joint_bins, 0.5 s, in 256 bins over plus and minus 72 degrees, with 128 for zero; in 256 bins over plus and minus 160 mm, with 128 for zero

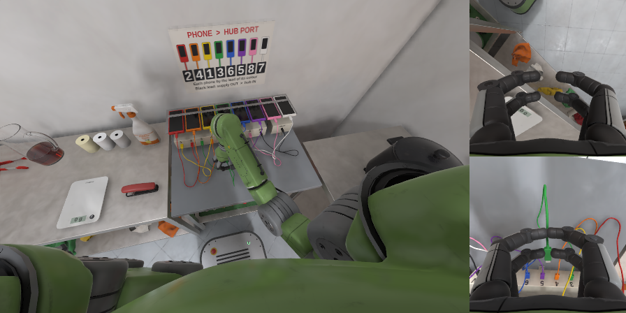R joints -22 -19 70 67 105 165 30, 437 -53 118, 0 1 -100, -11 99 1, 0, tips 18 -6 131, 18 5 130, -18 12 129, -18 -12 130. L joints 75 -31 86 56 123 144 3, 175 555 103, 0 0 -100, -71 71 0, 21, tips 18 18 131, 18 -18 130, -18 -19 130, -18 19 131. Torso joints 705. Base. Camera 99 -13 737, 52 -11 -85, -20 -98 0

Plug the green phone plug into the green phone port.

141 166 109 108 133 123 129 0 128 128 128 128 128 128 128 128 128 128 128 128 128 128 128 128 128 128 128 41 128 128 128 128 128 128 128 128 128 128 128 128 128 128 128 128
